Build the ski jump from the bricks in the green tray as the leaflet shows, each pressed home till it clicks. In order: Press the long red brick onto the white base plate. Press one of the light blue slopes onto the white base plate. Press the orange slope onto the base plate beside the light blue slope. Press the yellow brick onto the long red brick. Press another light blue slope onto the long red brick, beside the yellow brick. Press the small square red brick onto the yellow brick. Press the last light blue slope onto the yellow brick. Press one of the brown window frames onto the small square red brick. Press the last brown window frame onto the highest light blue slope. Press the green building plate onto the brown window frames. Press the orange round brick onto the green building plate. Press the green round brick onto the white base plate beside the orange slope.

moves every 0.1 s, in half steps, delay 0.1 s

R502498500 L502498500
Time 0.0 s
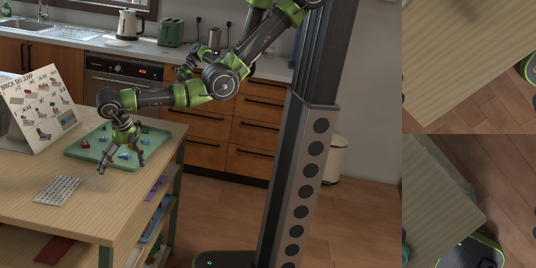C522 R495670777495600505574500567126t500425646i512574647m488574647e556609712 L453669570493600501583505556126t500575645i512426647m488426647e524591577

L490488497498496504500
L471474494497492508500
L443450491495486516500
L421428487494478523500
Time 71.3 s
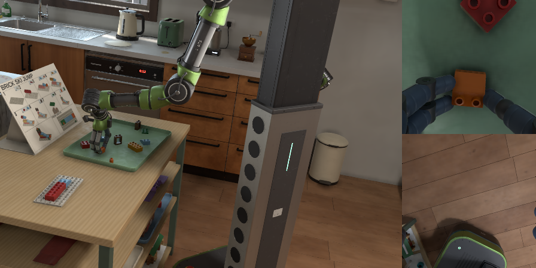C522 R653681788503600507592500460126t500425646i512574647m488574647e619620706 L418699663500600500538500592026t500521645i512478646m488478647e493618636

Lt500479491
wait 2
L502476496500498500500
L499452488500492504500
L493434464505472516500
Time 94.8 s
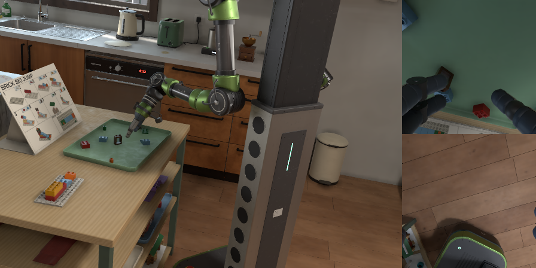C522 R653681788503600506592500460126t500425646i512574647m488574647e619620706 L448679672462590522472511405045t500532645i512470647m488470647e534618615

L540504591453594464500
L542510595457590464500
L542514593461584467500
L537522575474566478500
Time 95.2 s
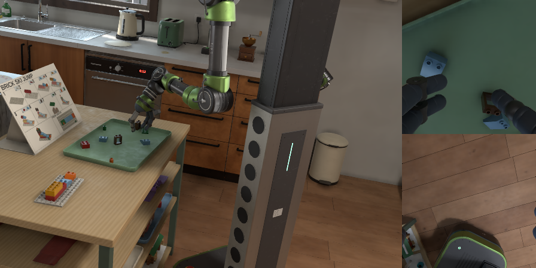C522 R653681788503600506592500460126t500425646i512574647m488574647e619620706 L455680686488599510428498430045t500532645i512470647m488470647e524620623

L529526556485548487500
L519522531
hold
L502504504500504498500
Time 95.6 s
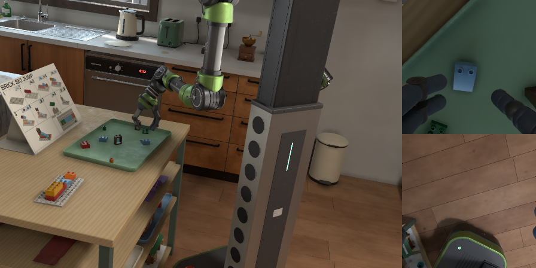C522 R653681788503600506592500460126t500425646i512574647m488574647e619620706 L460684697499600500410499456045t500532645i512470647m488470647e519621630

L500500500
hold
hold
hold
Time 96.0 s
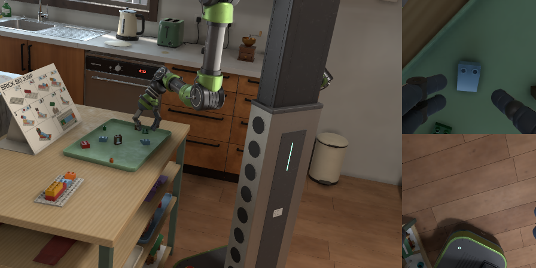C522 R653681788503600506592500460126t500425646i512574647m488574647e619620706 L460685698500600500410500457045t500532645i512470647m488470647e519621630

hold
L500500496
hold
L498500496
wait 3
L500522498
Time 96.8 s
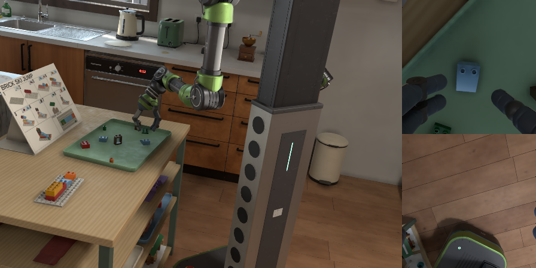C522 R653681788503600506592500460126t500425646i512574647m488574647e619620706 L460685697500600500410500457045t500532645i512470647m488470647e519621630

L502544498
L502560498
L500562500
L500554500502502500500
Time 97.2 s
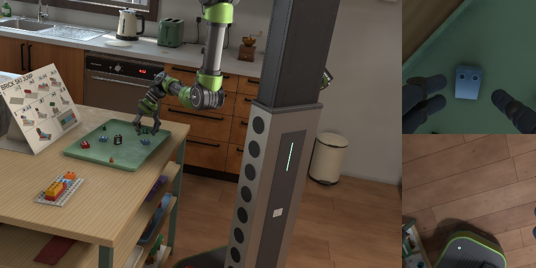C522 R653681788503600506592500460126t500425646i512574647m488574647e619620706 L460691697500600500410500457045t500532645i512470647m488470647e518621631

L500542498t500497500i500502500m500502500
L500530498t500494499i500504499m500505499
L500520498t500498500i500502500m500502500
Lt500493499i500506499m500506499
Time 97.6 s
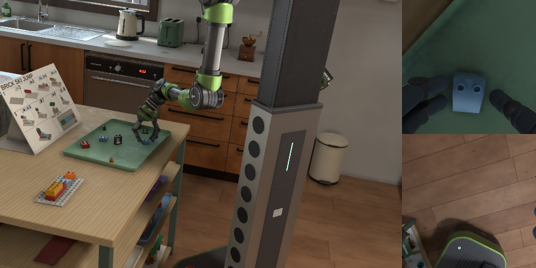C522 R653681788503600506592500460126t500425646i512574647m488574647e619620706 L460698698500600500409500458039t500528645i512472646m488472646e518621632

L500504498t500501501i500500501m500500501
Lm500499500
Lt500498501i500503501m500503501
Lt500495500i500505500m500505500
Li500506500
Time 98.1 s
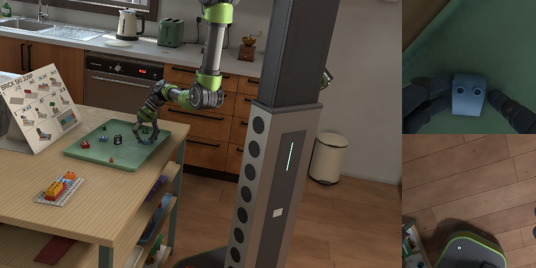C522 R653681788503600506592500460126t500425646i512574647m488574647e619620706 L460699698500600500409500458033t500525646i512475647m488475647e518621632

Lt500495500i500506500m500506500
Lt500499500i500501500m500501500
Lt500491497i500507498m500507498
Lt500482493i500513495m500513495
Lt500476489i500519493m500518493
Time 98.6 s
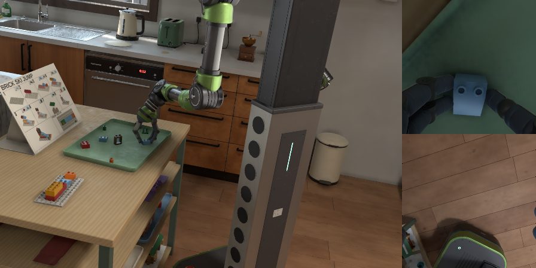C522 R653681788503600506592500460126t500425646i512574647m488574647e619620706 L460699698500600500409500458028t500523646i512478647m488478647e518621632

hold
Lt500478491i500519493m500519493
hold
hold
L500476496500496500500
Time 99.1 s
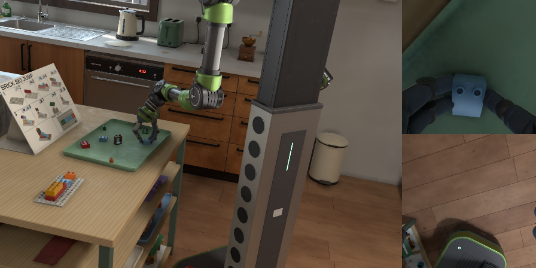C522 R653681788503600506592500460126t500425646i512574647m488574647e619620706 L460699698500600500409500458026t500521644i512478647m488478646e518621632

L497450492500490502500
L490424477507466507500
L480410458515438511500
L470418436525414516500
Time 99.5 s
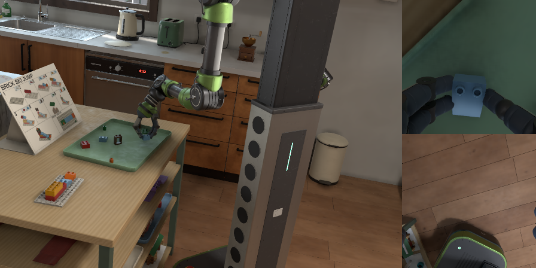C522 R653681788503600506592500460126t500425646i512574647m488574647e619620706 L459690695497600503416499445026t500521644i512478647m488478646e519621630

L463434421532402519500
L458456413534398521500
L456472411536396521500
L456484413535394515500
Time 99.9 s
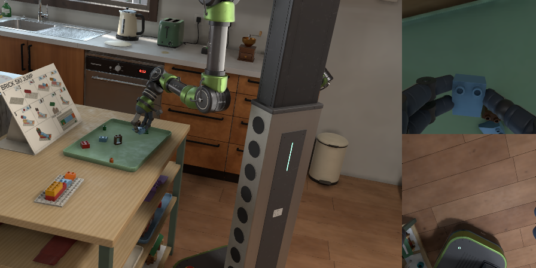C522 R653681788503600506592500460126t500425646i512574647m488574647e619620706 L454681685484598514450504414026t500521644i512478647m488478646e523621624

L459492415533392509500
L459496417530392501500
L459498421530392495500
L459498423530392493500
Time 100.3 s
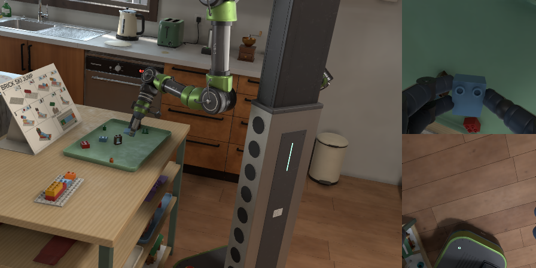C522 R653681788503600506592500460126t500425646i512574647m488574647e619620706 L447680672469593518505520402025t500521644i512478647m488478646e529620623

L459498425529392491500
L461500425531392491500
L464500427532392493500
L464500427534392495500
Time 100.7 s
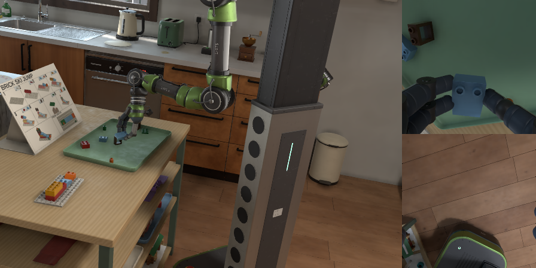C522 R653681788503600506592500460126t500425646i512574647m488574647e619620706 L441680660463592514559534427025t500521644i512478647m488478646e528620627

L464500429536392497500
L464500429538394499500
L464500431538394501500
L464500431540394503500
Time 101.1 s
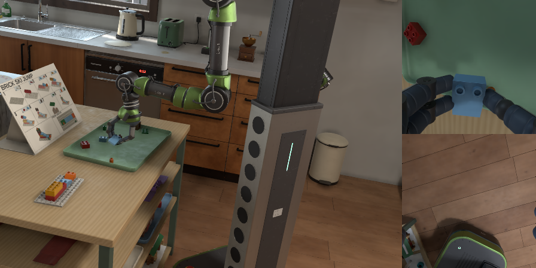C522 R653681788503600506592500460126t500425646i512574647m488574647e619620706 L434680648457590508589543486025t500521644i512478647m488478646e527621631

L464500431540394503500
L466498431543396504500
L466498431545396506500
L466498431547396508500
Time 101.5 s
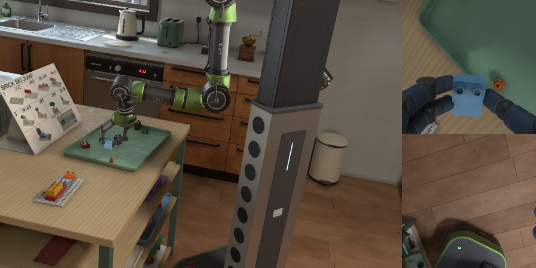C522 R653681788503600506592500460126t500425646i512574647m488574647e619620706 L429680638453588503582542539025t500521644i512478647m488478646e527621633

L464500429547396510500
L464500429547398510500
L464500429547398512500
L464500427549400512500
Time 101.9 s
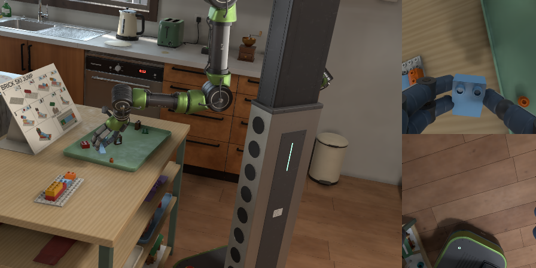C522 R653681788503600506592500460126t500425646i512574647m488574647e619620706 L423680627448586497544529585025t500521644i512478647m488478646e527621635

L462500427551400512500
L461500423551400510500t500480492i500520492
L459500421550400504500
L457500419548400494500
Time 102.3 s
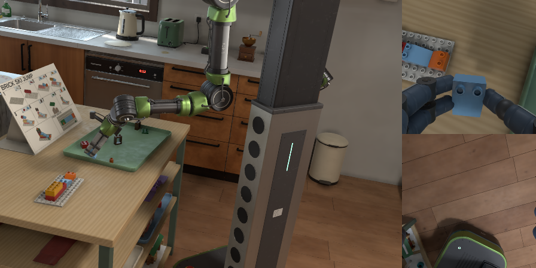C522 R653681788503600506592500460126t500425646i512574647m488574647e619620706 L417680616447584491490504599025t500521644i512478647m488478646e527621637

L455500420547402482500
L453498420543402468500
L451500422543404458500
L449500418538406451500
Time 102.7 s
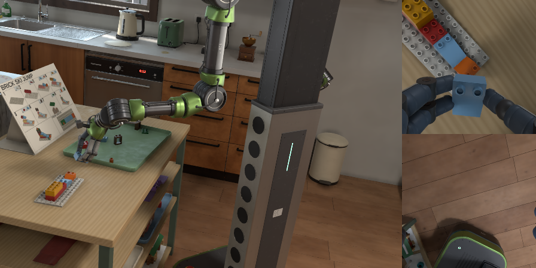C522 R653681788503600506592500460126t500425646i512574647m488574647e619620706 L410680602466593489435485574026t500521644i512478646m488478646e517621633

L447504416534408447500
L446510412528410449500
L449516414520416456500
L460526431512436471500
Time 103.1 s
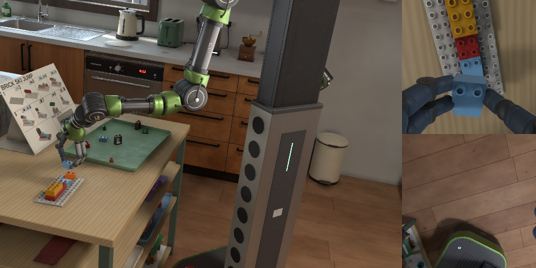C522 R653681788503600507592500460126t500425646i512574647m488574647e619620706 L402682588496600496405498533026t500521644i512479646m488478646e498619623

L474532452507458483500
L488528475
hold
hold
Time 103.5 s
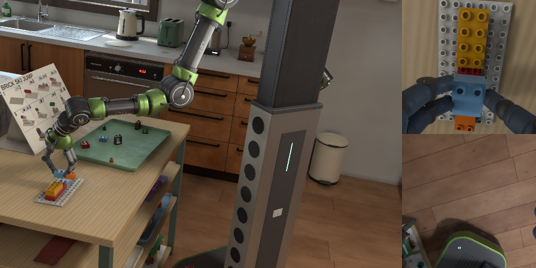C522 R653681787503600507592500460126t500425646i512574647m488574647e619620706 L399687582504600499401504515026t500521644i512479646m488478646e490616619

L502500498
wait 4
L502498500
hold
hold
L504514500
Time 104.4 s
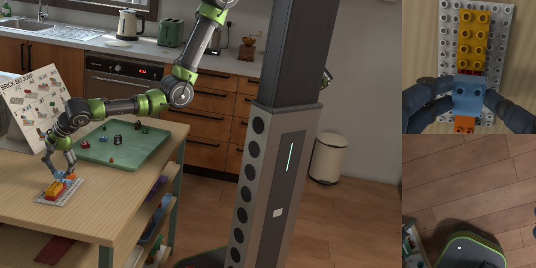C522 R653681788503600507592500460126t500425646i512574647m488574647e619620706 L399687582504600499401504515026t500521644i512479646m488478646e490616619

L504528500
L504534498500498502500
L504528496
L504520496
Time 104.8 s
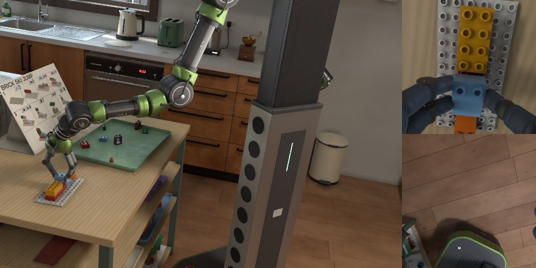C522 R653681788503600507592500460126t500425646i512574647m488574647e619620706 L400690582504600499401504515026t500521644i512479646m488478646e490616619

L502512498500500500500
L502508498
hold
hold
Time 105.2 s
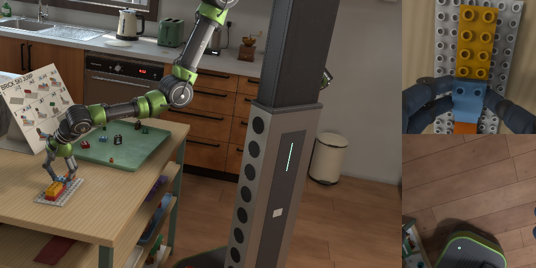C522 R653681788503600507592500460126t500425646i512574647m488574647e619620706 L400693582504600499401504514026t500521644i512479646m488478646e490616618

hold
L502498500
L500494498
hold
hold
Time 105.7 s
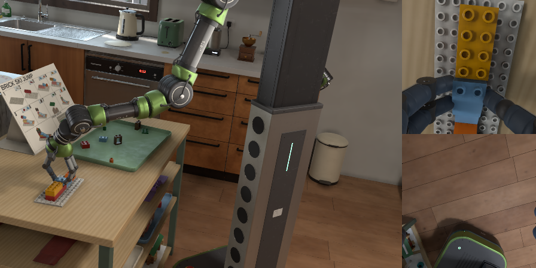C522 R653681788503600507592500460126t500425646i512574647m488574647e619620706 L400693582504600499401504514026t500521644i512479646m488478646e490616618

L500500498
L500504498
L500506498
hold
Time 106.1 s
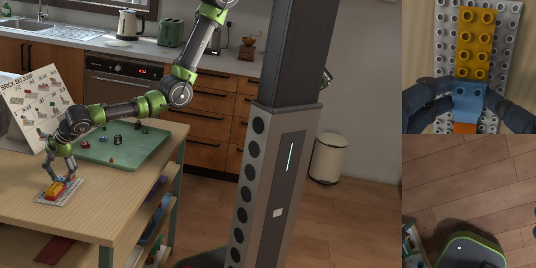C522 R653681788503600507592500460126t500425646i512574647m488574647e619620706 L400693582504600499401504514026t500521644i512479646m488478646e489616618

Lt500480493m500520492
hold
hold
L502504500
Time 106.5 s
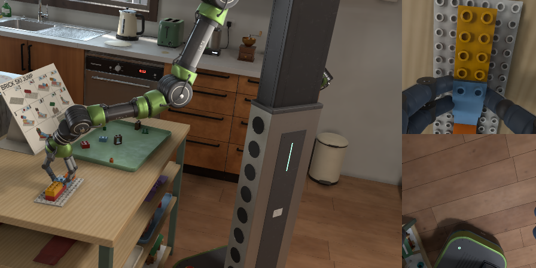C522 R653681788503600507592500460126t500425646i512574647m488574647e619620706 L399693582504600499401504514026t500521645i512479646m488479646e489616618

L502510500
L502514500
L502518500
L502522500
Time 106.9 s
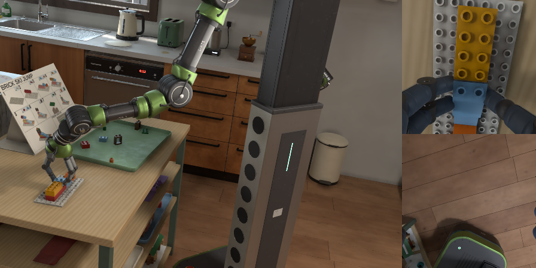C522 R653681788503600507592500460126t500425646i512574647m488574647e619620706 L399693582503600499401504514025t500522645i512479646m488479646e489616618

L502526500
hold
L502520500t500477490i500518494m500518494
L502510500
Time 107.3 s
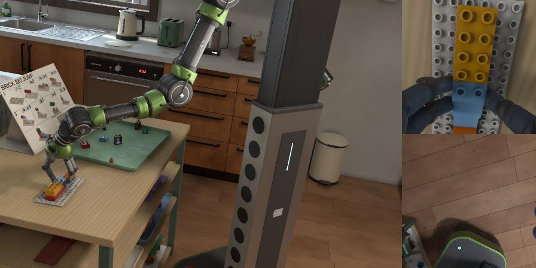C522 R653681788503600506592500460126t500425646i512574647m488574647e619620706 L399694582503600499401503514025t500521645i512479646m488479646e488615618

L502502500
L502500500
L502500500
hold
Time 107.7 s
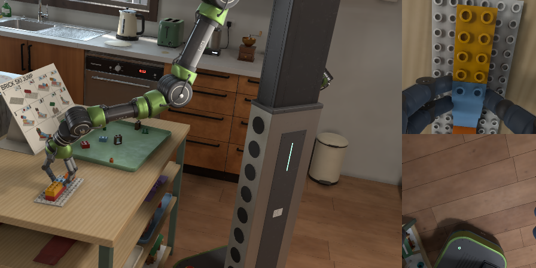C522 R653681788503600507592500460126t500425646i512574647m488574647e619620706 L399694582503600499401504514025t500521644i512478646m488478646e489616618

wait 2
L502506500t500479492
L502512500
L502518500
L502524500
